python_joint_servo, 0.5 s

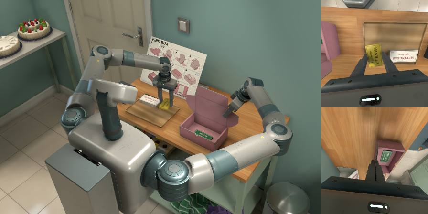R joints 87 31 -88 76 108 -70 -48, 720 -93 155, 0 47 -88, -100 1 1, 3. L joints 99 36 -117 82 101 -69 53, 697 276 78, 1 0 -100, -19 98 0, 54. Torso joints 712. Base. Camera -467 -660 1301, 59 49 -64, 61 -79 -5
right.servo_j([1.523, 0.535, -1.541, 1.323, 1.887, -1.229, -0.838])
right.gripper.move(0.003)
left.servo_j([1.733, 0.622, -2.049, 1.427, 1.759, -1.207, 0.928])
left.gripper.move(0.054)
torso.move(0.712)
base.move(0.000, 0.000, 0.000)

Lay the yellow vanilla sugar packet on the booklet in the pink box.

right.servo_j([1.525, 0.534, -1.541, 1.322, 1.888, -1.231, -0.838])
right.gripper.move(0.000)
left.servo_j([1.804, 0.637, -2.032, 1.685, 1.714, -1.233, 0.733])
left.gripper.move(0.051)
torso.move(0.711)
